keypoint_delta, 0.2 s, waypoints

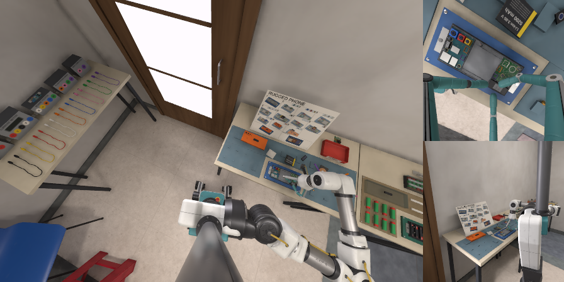R 498 939 76, -1 100 4, 92 3 -39, 24, tips 0 -19 167, 16 9 167, -16 9 168. Base. Camera 952, -1 93 36, 100 1 0

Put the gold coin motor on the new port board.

R500492500504500498496500502t500501499i498499499m502499499 B500500500
